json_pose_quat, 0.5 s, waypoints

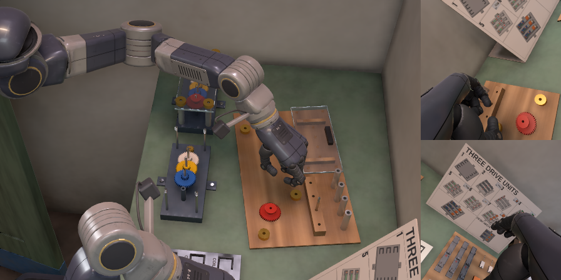R 491 -240 305, 0 0 -100, 100 0 0, 96, tips 15 -12 123, 21 106 124, 4 106 125, -13 107 122, -28 104 102. L 611 147 114, 5 -3 -100, -83 55 -5, 8, tips 18 -31 106, 18 -64 108, 6 -43 75, -10 -40 66, -21 -39 59. Base. Camera 523 -634 1166, -5 64 -77, 100 9 1
{"right": {"position": [0.491, -0.240, 0.305], "rotation": [0.001, -0.707, -0.707, 0.000], "gripper": 0.096, "thumb": [0.015, -0.012, 0.123], "index": [0.021, 0.106, 0.124], "middle": [0.004, 0.106, 0.125], "ring": [-0.013, 0.107, 0.122], "little": [-0.028, 0.104, 0.102]}, "left": {"position": [0.611, 0.147, 0.114], "rotation": [0.013, -0.475, 0.880, -0.023], "gripper": 0.008, "thumb": [0.018, -0.031, 0.106], "index": [0.018, -0.064, 0.108], "middle": [0.006, -0.043, 0.075], "ring": [-0.010, -0.040, 0.066], "little": [-0.021, -0.039, 0.059]}, "base": [0.000, 0.000, 0.000]}

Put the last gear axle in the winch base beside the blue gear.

{"right": {"position": [0.492, -0.240, 0.305]}, "left": {"position": [0.698, 0.137, 0.092], "rotation": [0.023, -0.525, 0.850, -0.032], "middle": [0.006, -0.043, 0.074], "ring": [-0.010, -0.041, 0.064], "little": [-0.021, -0.038, 0.059]}}
